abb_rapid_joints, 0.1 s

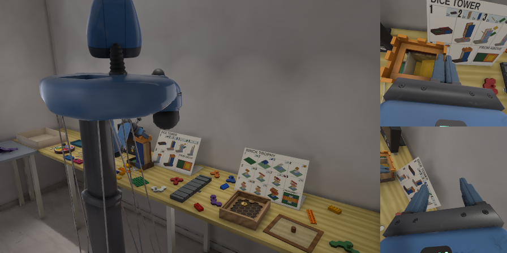R joints -41 74 61 -14 -83 133, 704 257 635, 74 32 -59, 67 -27 69, 70. L joints 31 27 86 32 -74 141, 679 444 269, 75 -14 -64, -18 -98 1, 6. Torso joints 747. Base. Camera -778 -876 881, 82 51 -26, 53 -85 -1
T_ROB_R: MoveAbsJ [-41.1,74.4,60.8,-14.3,-83.2,133.5], vmax, fine, tool0;
T_ROB_R: g_MoveTo 69.6;
T_ROB_L: MoveAbsJ [31.0,26.7,86.2,32.1,-73.9,141.0], vmax, fine, tool0;
T_ROB_L: g_MoveTo 5.7;
Set_torso [747.0];
Set_base [0.0,0.0,0.0];

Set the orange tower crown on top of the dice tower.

T_ROB_L: MoveAbsJ [30.9,26.3,85.2,32.0,-72.5,140.1], vmax, fine, tool0;
T_ROB_L: g_MoveTo 0.0;
Set_base [0.0,-0.1,0.0];
